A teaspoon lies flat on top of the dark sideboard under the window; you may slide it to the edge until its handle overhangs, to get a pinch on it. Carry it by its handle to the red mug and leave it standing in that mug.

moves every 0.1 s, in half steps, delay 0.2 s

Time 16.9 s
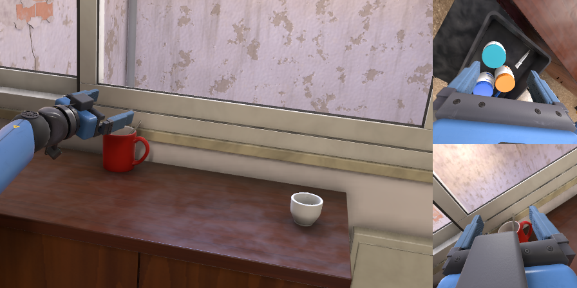C519 R451580531551496586583529452094e416581401 L299580462506599512594491533094e310552383

done
